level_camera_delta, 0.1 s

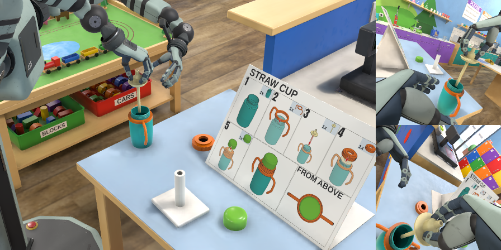R -136 677 1209, 1 100 1, 100 -1 5, 18, tips 13 23 105, 17 55 105, 4 53 105, -10 49 103. L -96 749 1349, -76 37 -53, -57 0 82, 81, tips 12 8 104, 18 -87 105, 3 -87 105, -10 -87 102. Base. Camera 902, 0 57 82, 100 0 0

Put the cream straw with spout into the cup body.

R502538498501500500485t502511498i500493498m500496499r500500500 L500500500500500500500t500499501i500500500m500500500r500500500 B500500500
